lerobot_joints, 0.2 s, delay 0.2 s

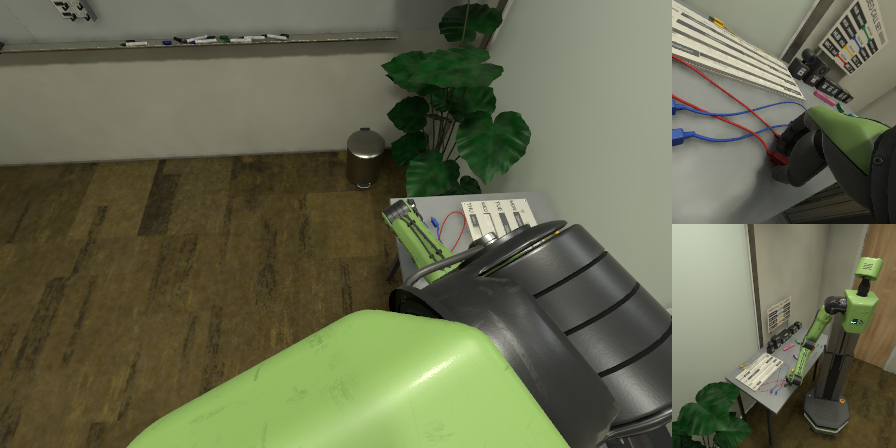R joints 2 21 63 -103 144, 249 -407 11, -11 0 -99, -88 -46 10, 24, tips 15 27 124, 24 66 125, 6 66 125, -10 40 66. Torso joints 932. Base. Head -28 62. Camera 107 -30 840, 42 -22 -88, -47 -88 0
{"j1.pos": 2.1, "j2.pos": 21.0, "j3.pos": 63.1, "j4.pos": -103.3, "j5.pos": 143.7, "grip.pos": 25, "thumb_x.pos": 14.6, "thumb_y.pos": 27.3, "thumb_z.pos": 124.4, "index_x.pos": 24.0, "index_y.pos": 66.2, "index_z.pos": 124.9, "middle_x.pos": 5.9, "middle_y.pos": 66.0, "middle_z.pos": 125.3, "ring_x.pos": -9.9, "ring_y.pos": 40.3, "ring_z.pos": 65.8, "t1.pos": 931.6, "forward.pos": 0.0, "left.pos": 0.0, "turn_left.pos": 0.0, "pan.pos": -27.8, "tilt.pos": 62.0}

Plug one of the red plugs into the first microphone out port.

{"j1.pos": 2.3, "j2.pos": 20.9, "j3.pos": 62.6, "j4.pos": -102.9, "j5.pos": 143.8, "grip.pos": 19, "thumb_x.pos": 14.6, "thumb_y.pos": 33.3, "thumb_z.pos": 124.4, "index_x.pos": 24.0, "index_y.pos": 63.2, "index_z.pos": 125.9, "middle_x.pos": 5.9, "middle_y.pos": 61.0, "middle_z.pos": 125.3, "ring_x.pos": -9.9, "ring_y.pos": 40.3, "ring_z.pos": 65.9, "t1.pos": 931.5, "forward.pos": -0.2, "left.pos": 0.0, "turn_left.pos": 0.0, "pan.pos": -27.8, "tilt.pos": 62.0}
